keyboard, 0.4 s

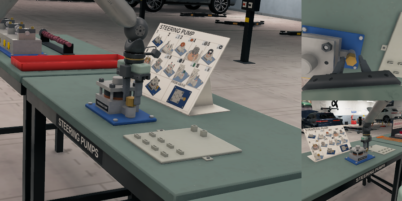R -32 396 1523, 0 100 0, 69 0 -73, 43. Base. Camera 460, 2 25 97, 100 -7 0

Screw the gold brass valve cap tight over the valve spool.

> q50
